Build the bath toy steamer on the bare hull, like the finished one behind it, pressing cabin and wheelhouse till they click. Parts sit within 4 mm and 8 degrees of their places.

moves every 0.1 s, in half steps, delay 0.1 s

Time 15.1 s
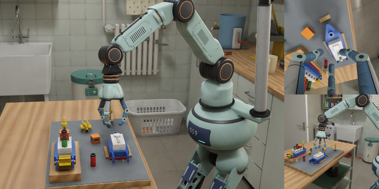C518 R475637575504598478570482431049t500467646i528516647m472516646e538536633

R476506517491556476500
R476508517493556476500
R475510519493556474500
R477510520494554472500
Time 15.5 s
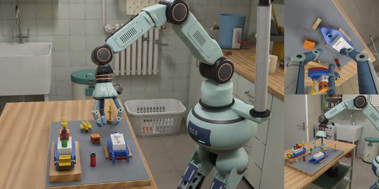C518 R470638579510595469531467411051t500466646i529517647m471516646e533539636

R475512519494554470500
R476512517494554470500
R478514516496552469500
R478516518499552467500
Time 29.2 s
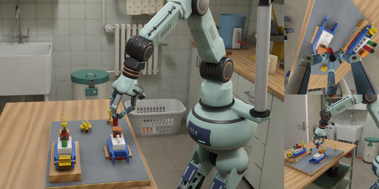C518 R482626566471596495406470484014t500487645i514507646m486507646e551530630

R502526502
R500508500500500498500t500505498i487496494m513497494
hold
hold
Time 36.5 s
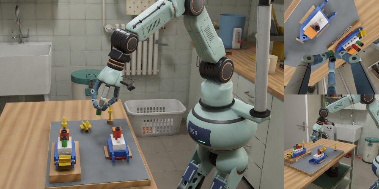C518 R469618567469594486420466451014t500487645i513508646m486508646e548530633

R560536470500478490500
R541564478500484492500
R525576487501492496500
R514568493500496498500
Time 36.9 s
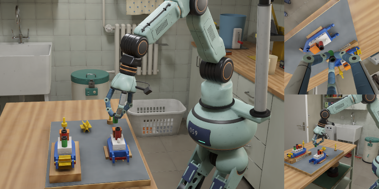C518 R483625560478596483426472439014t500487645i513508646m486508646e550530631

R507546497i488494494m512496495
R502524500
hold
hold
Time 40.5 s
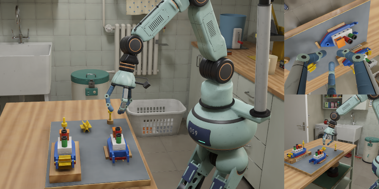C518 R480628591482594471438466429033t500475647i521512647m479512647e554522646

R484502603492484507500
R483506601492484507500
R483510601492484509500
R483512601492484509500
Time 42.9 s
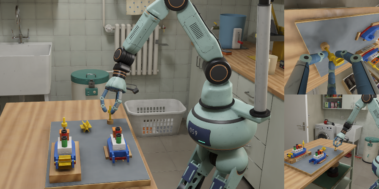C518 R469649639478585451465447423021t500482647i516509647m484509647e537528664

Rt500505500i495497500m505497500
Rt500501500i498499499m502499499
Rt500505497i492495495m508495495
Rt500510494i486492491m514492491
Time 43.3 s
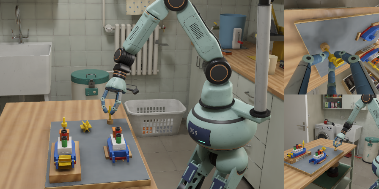C518 R469649639478585452465447423016t500484647i514508647m486508647e537528664

R500498500t500513493i483491490m517490490
R500486500m516491491
R500474500
R500466498i485491491
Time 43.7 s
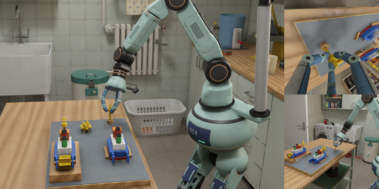C518 R469647639478585451466447423013t500485646i512507646m487507646e538527664

R502462490
R507462467500498500500
R513464441500496500500
R515468421500496500500
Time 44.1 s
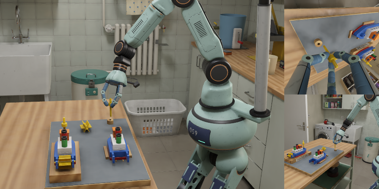C518 R470639634478585451466447422013t500485646i513507646m487507646e544524663

R517472410500496500500
R518476404500496500500
R519482404500496500500
R519486402500494500500
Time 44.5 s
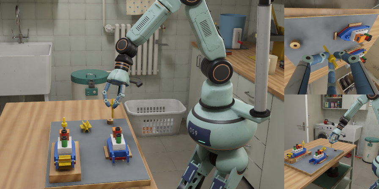C518 R474633611480585451469447421013t500485646i513507646m487507646e551521656

R517488401
R518494404498496500500
R517502412498496500500
R511512437
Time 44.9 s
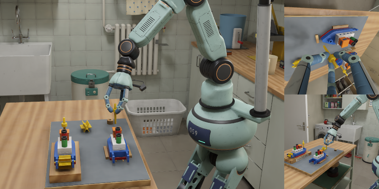C518 R478632591482585451471447420013t500485646i513507646m487507646e551522650

R508518463498498500500
R504512482
hold
hold
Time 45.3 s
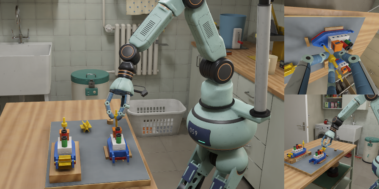C518 R479634585482585450472447420013t500485646i513507646m487507646e550524647

hold
R498502502
R498506502500500502500
R498508502
R498510502500500502500
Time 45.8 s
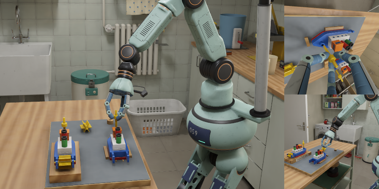C518 R479635586482584450472446420013t500485646i513507646m487507646e549524647

R498510502
R498510502
R500510500
R500510500
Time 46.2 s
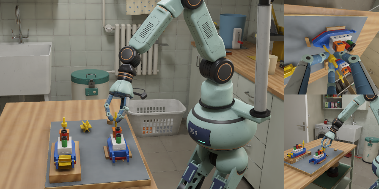C518 R479637586481584449473446420013t500485646i513507646m487507646e548525647

R500510500
R500512500
R500512500
R500510500
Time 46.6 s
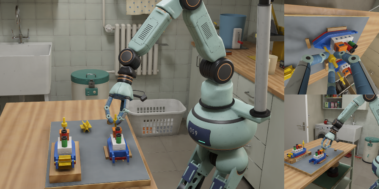C518 R479639586481584450473446420013t500485646i513507646m487507646e547525646

R500506500
R500504500
hold
hold
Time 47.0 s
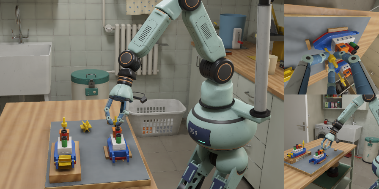C518 R479641586481584450473446420013t500485646i513507646m487507646e546526645

hold
R500498500t500506497i492495496m508496496
Rt500501500i499500500m501500500
R500498502t500498500i502501500m498501500
R500496502t500496500i503502500m497502500
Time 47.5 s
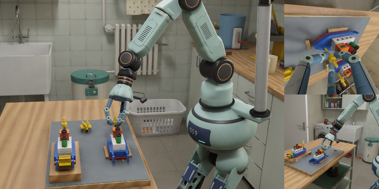C518 R479641586481584450473446420017t500484646i514508647m486508647e546526646

R503482505t500493500i506503500m494503500
R504466509t500493500i506503500m494503500
R505454513t500497500
R505452515i502501500m498501500
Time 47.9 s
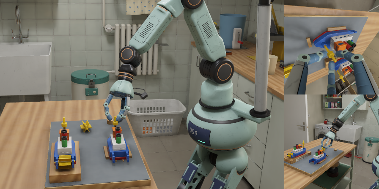C518 R479636587481584449473446420029t500477646i519511646m481511647e548524647

R499462516502504498500
R492474519503508497500t500505500i496498500m504498500
R480488526506518493500t500504500
R470502535508526490500t500504500i496498500m505498500
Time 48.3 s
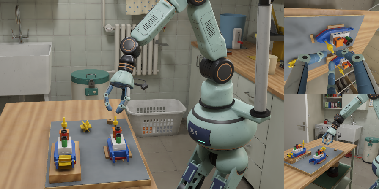C518 R478628591480585452468448421026t500479646i519510647m481510647e554521650

R463512539511532488500t500504500i496498500m505498500
R459516540510536490500t500504500i496498500m504498500
R457518540510536490500t500500501i499499499m501499499
R459522540508536491500t500504498i494497497m506496497
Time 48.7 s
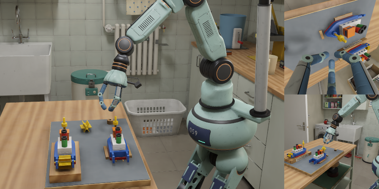C518 R469631601477591464443458430016t500484646i514508646m486508646e549523650

R459524538508538493500t500501500i499500500m501500500
R457526538509538494500t500505498i495497498m505497498
R457528540509538494500t500508497i490494495m510494495
R455530539509538496500t500511495i486492492m514492492
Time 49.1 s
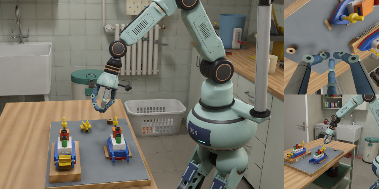C518 R461636609474593475426464444008t500488645i510506645m490506645e545526649

R456532536507538497500t500498501i502501501m499501501
R458534532506534499500t500494503i506504504m494504504
R466534525506526501500
R474530515504518501500
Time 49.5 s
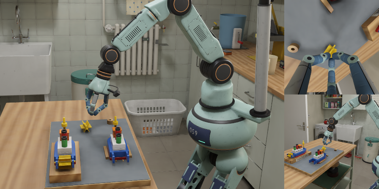C518 R452644617471595487413468463008t500487646i510506645m491505645e537531648

R488518508
hold
hold
R500500498
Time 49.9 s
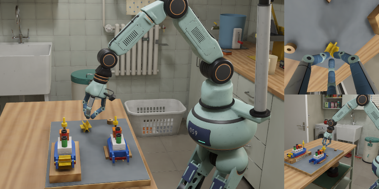C518 R449647618471595489411469468012t500486647i512507646m488507647e534534647

R498502498
R495514497
R491524496500502502500t500505500i496498500m504498500
R489530496
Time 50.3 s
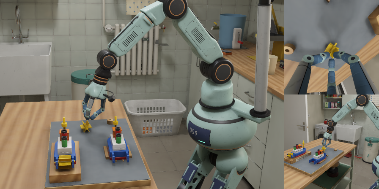C518 R448650618470595489411468468010t500487647i512507647m489506647e532535646

R491528496500500500500t500505500i496498500m505497500
R494518499t500505500i495497500m505497500
Rt500500499m501499500
R500502500t500503499m501498499
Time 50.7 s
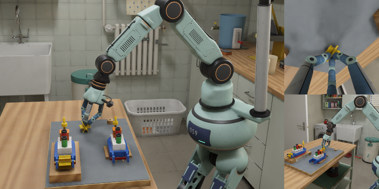C518 R447653617470595490411468468003t500489648i507506647m493505648e530538645

Rt500508496i494495495m507494495
R500498500t500513494i488492491m514491491
R500484498500502500500t500516492i484490488m518489488
R504466491500506498500t500515492
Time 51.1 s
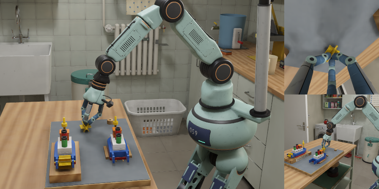C518 R447653617470595490411468468000t500490647i506505646m494505647e530538645

R516448471499520496500i485490489
R527436451499534494500
R534432436500544492500
R536432426500550490500
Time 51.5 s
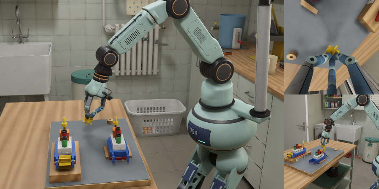C518 R451641610472596494405471485000t500491647i506505646m494505647e535534644

R539434422500554492500
R542438419499556494500
R544442417501558494500
R543448415501560494500
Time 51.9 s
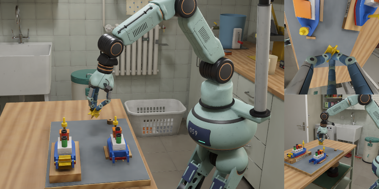C518 R460627593477597504406477524000t500491647i506505646m494505647e541532637

R544454411503562497500
R546460410504564499500
R546470410504564501500
R549480406505566503500
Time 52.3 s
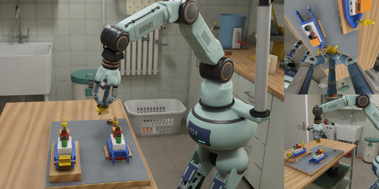C518 R470618574484598516426478563000t500491647i506505646m494505647e541538627

R547500406507564504500
R544520407507562506500
R540548419507554506500
R535574434507546506500
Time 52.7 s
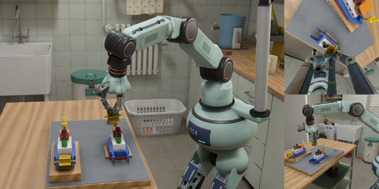C518 R482621552492596527467471590000t500491647i506505646m495505647e539560606

R522592456505532505500
R512594474503518503500
R505574487502508502500
R501554494
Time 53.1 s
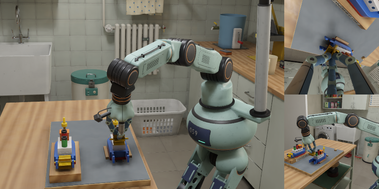C518 R486639546494595532483468593000t500491647i506505646m495505647e538574598

R500528500
R500508500498500500500
hold
hold
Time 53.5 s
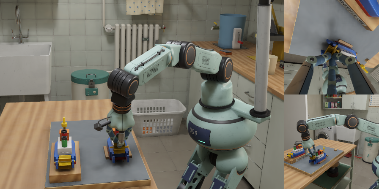C518 R486643546494595531483468593000t500491647i506505646m495505647e538575598

R500500500
R500502498506500499500
R503506497511500498500
R504510493513500499500
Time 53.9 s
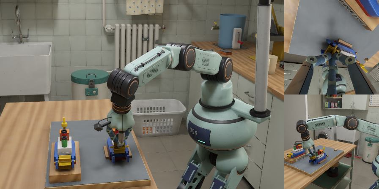C518 R486643546495594534483466592000t500491647i506505646m495505647e538577597

R505510497511500498500
R506512501508500500500
R503510503
R502510502
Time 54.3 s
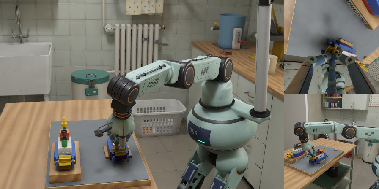C518 R487645545495592540483460590000t500491647i506505646m495505647e538593593

R500512500
R500510500
R498512500
R498510500
